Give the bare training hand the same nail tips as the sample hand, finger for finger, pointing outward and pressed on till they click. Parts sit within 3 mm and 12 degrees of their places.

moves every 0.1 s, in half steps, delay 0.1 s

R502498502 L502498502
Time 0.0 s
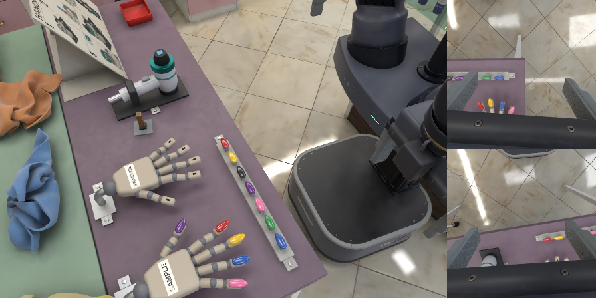C555 R536601411500600500533500406110e577545478 L560610306500600500533500406110e631548338

B505498500
B517494500
B531488500
B542484500
B546482500
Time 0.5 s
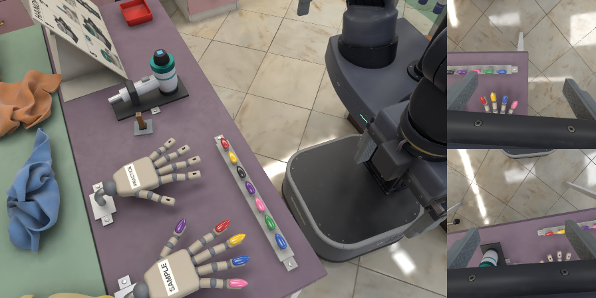C555 R527600411500600500533500406110e570545478 L550610306500600500533500406110e624548339

B543483500
R502500502 B533487500
B520492500
hold
hold
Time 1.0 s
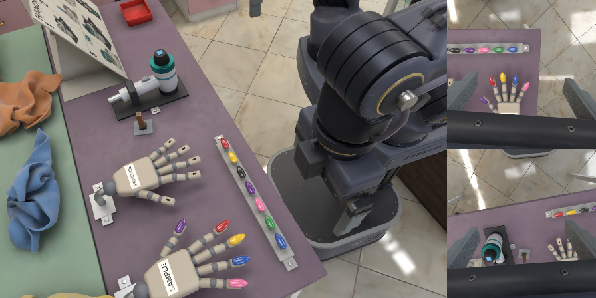C555 R507601412500600500533500406110e549545479 L531610307501600500533500406110e603548340

hold
hold
hold
hold
hold
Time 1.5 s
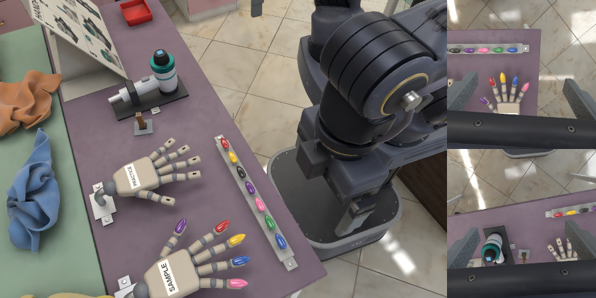C555 R508601412500600500533500406110e549546479 L531610307500600500533500406110e603548339

L497508508500492500460
L490520519500480500460
L480540535500460500460
L472558550500442500500
L464578563500426500500
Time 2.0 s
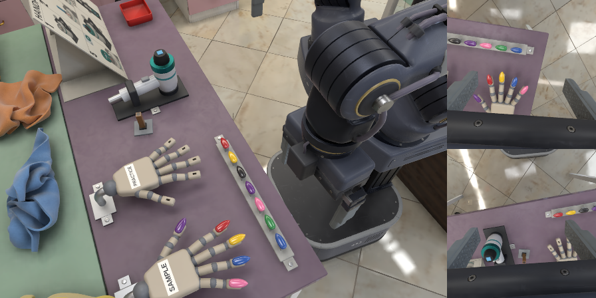C555 R508601412500600500533500406110e549545479 L528617312500600500553500415103e602548339

L459592570500416502460
L458604576500408502460
L458604576500408502460
L457602574500410502460
L455600574500410502466
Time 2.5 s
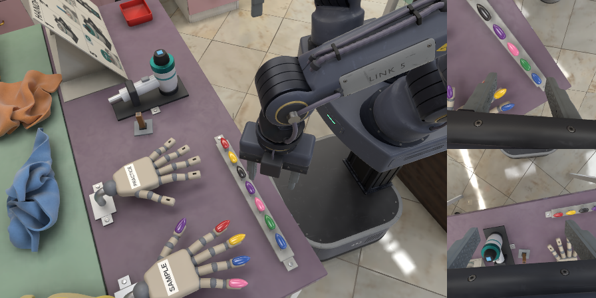C555 R508601412500600500533500406110e549545479 L517643331500600500598500478054e589549339

L460584568500418502500
L469566556500432502500
L479546539500452502500
L487528524500470502500
L495512511500486500500
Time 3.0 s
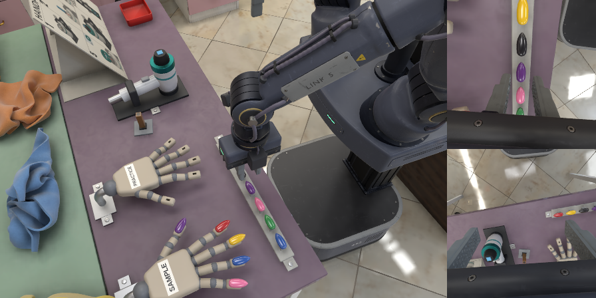C555 R508601412500600500533500406110e549545479 L508662346500600500592500538028e570553345

L499502504500496500500
hold
hold
hold
L502500502
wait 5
L502496502
hold
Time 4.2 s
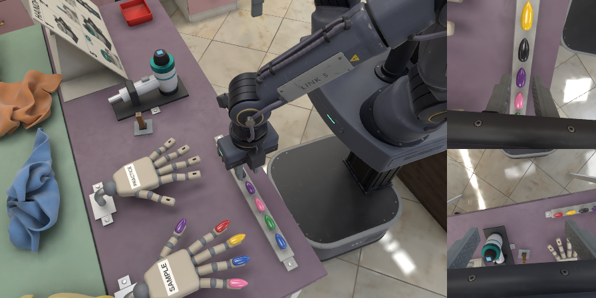C555 R508601412500600500533500406110e549545479 L508663346500600500591500542028e568554346

hold
hold
L510518483
L518536467
L518542467
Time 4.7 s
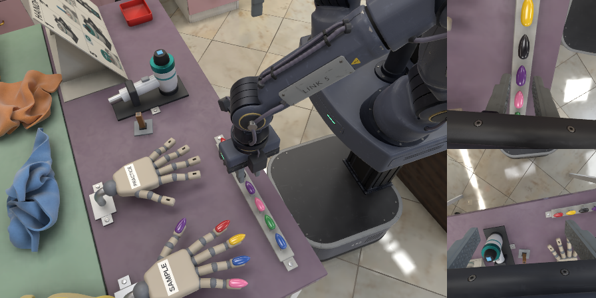C555 R508601412500600500533500406110e549545479 L509667343500600500591500542028e567555345

L513538476
L508528487
L504518497
hold
hold
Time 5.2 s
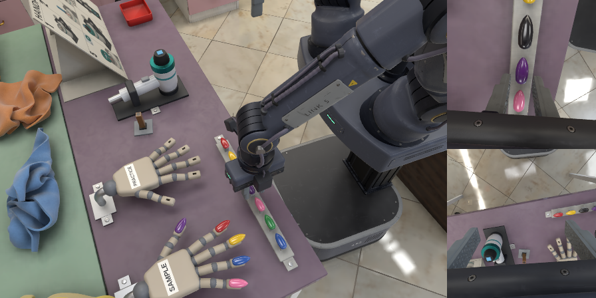C555 R508601412500600500533500406110e549545479 L511674340500600500591500542028e564557343

hold
L500498500500500500472
hold
hold
L502500502
hold
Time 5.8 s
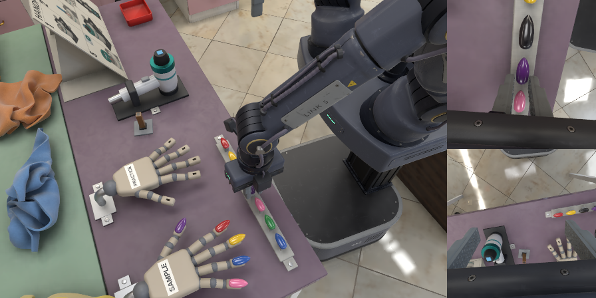C555 R508601412500600500533500406110e549545479 L511674340500600500591500542015e564557343

hold
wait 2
L502488502
L502474500
L498458500500506500500
L492448501500514500500
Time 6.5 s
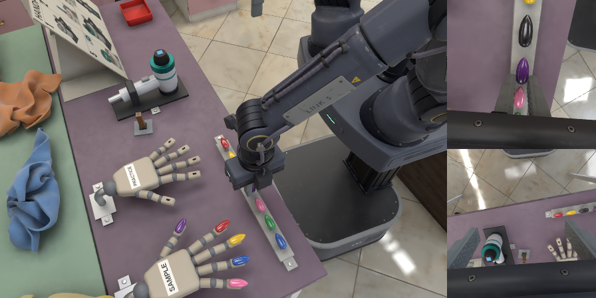C555 R508601412500600500533500406110e549545479 L511670340500600500591500541015e566556343

L482448500500526500500
L472456500500538500500
L462470499500554500500
L454480500500568500500
L447490499500576500500
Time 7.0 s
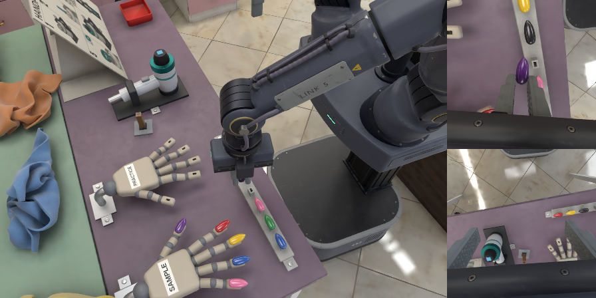C555 R508601412500600500533500406110e549545479 L502659340500600500600500499015e567556341

L443496499498582500500
L441500500498584500500
L439498500500586500500
L439498498500586500500e459542477
L441500498500586502500
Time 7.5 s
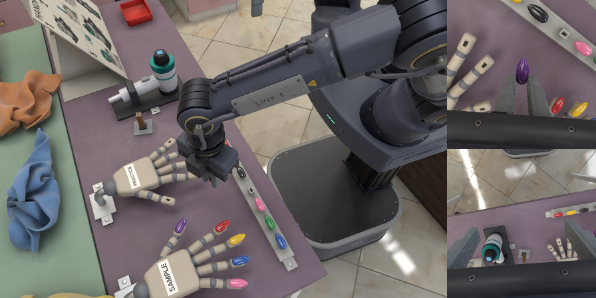C555 R508601412500600500533500406110e549545479 L487658339500600500575500434015e558563338

L441500498500586502500
L441498500500586500500
L444498501500580500500
L452498500498572502500
L460498499498560502500
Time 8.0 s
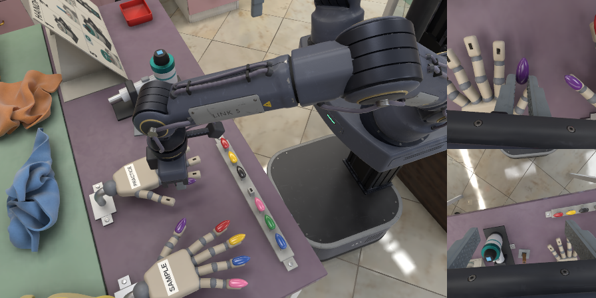C555 R508601412500600500533500406110e549545479 L471659339500600500508500400015e547576335

L468498500500548500500
L480500499500532500500
L488498500500518500500
L496498501500508500500
hold
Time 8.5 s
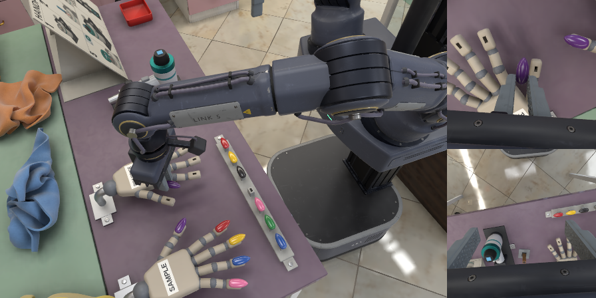C555 R508601412500600500533500406110e549545479 L464658338500600500475500403015e541583336

hold
L501504492500502502500
L498510482
L497514478
L497516480
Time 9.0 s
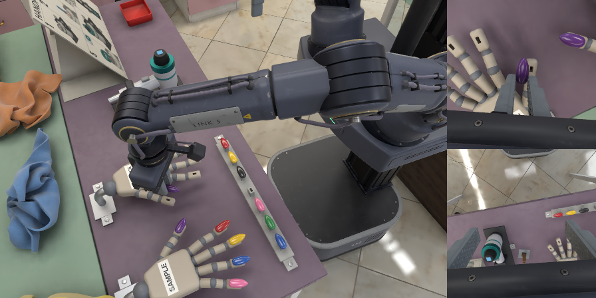C555 R508601412500600500533500406110e549545479 L464661335500600500474500404015e541584335

L498516486
L499514492
L500508498
L502506500
L502506500
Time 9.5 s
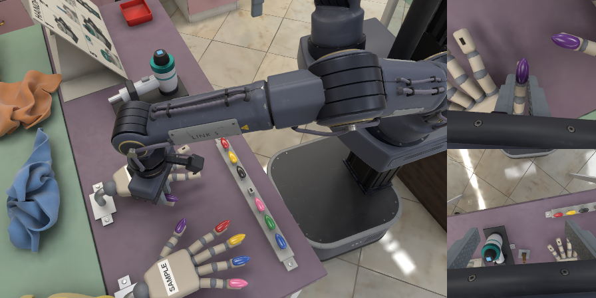C555 R508601412500600500533500406110e549545479 L463664333500600500474500403015e540586334

L502506500
L502506502
L502506502
L502508502
L502510502
L502514502
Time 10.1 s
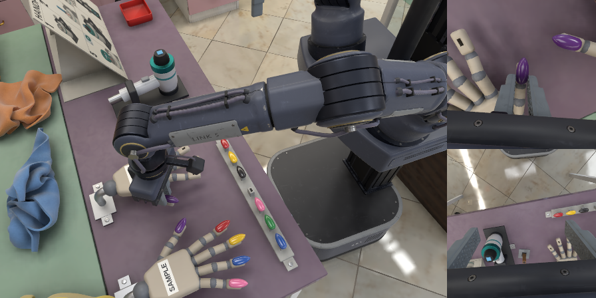C555 R508601412500600500533500406110e549545479 L463665333499600500474500403015e539587334

L502516502
L502518502
L502522502
hold
L502510500500500500500
